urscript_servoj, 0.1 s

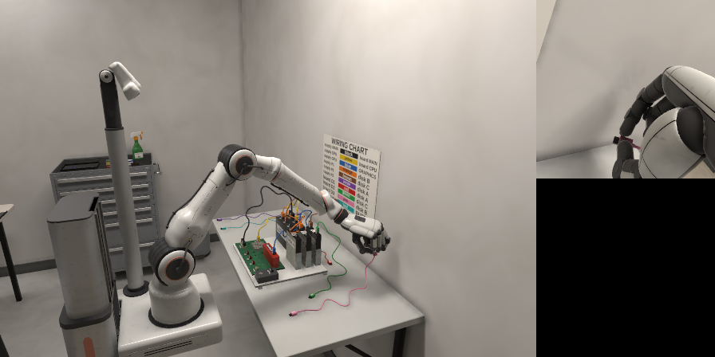R joints -11 34 92 114 -47 -53, 818 5 157, 31 -15 -94, 68 -65 33, 0, tips 21 49 157, 27 77 158, 9 64 89, -14 62 79, -31 60 72. Torso joints 485. Base. Camera 33 -931 814, 33 90 -29, 94 -34 -1
servoj([-0.1956, 0.5883, 1.6088, 1.9862, -0.8119, -0.9316])
rq_move(255)
set_thumb([0.021, 0.049, 0.157])
set_index([0.027, 0.077, 0.158])
set_middle([0.009, 0.064, 0.089])
set_ring([-0.014, 0.062, 0.079])
set_little([-0.031, 0.060, 0.072])
set_torso([0.485])
set_base([0.000, 0.000, 0.0000])

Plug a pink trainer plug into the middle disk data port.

servoj([-0.1658, 0.6533, 1.5249, 2.1797, -0.8073, -0.9327])
set_thumb([0.029, 0.072, 0.145])
set_index([0.030, 0.058, 0.146])
set_ring([-0.015, 0.061, 0.079])
set_little([-0.031, 0.060, 0.071])
